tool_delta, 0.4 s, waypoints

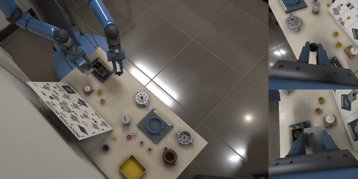R -390 1257 657, 45 74 -49, -74 1 -67, 53. L -194 1238 610, 8 69 -72, -99 1 -11, 23. Base. Camera 2146, -8 92 37, 100 9 0

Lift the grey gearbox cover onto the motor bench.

R449562519496501504487 L500500500500500500491 B500500500
